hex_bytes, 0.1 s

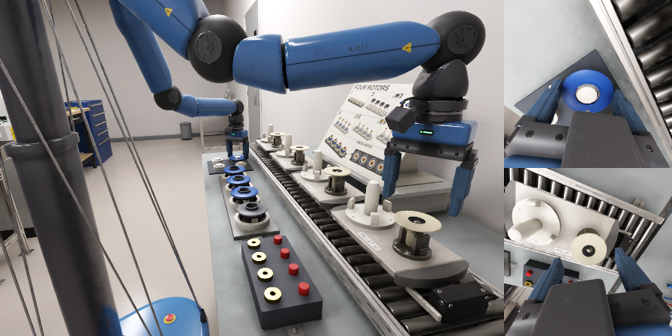R 263 184 391, 0 100 0, 67 0 -75, 84. L -77 337 1217, 0 100 0, 84 0 -54, 81. Base. Camera 322, -1 31 95, 100 3 0

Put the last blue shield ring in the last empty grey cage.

8008008008008008001BC7FE7FB7D580080080044A800800800
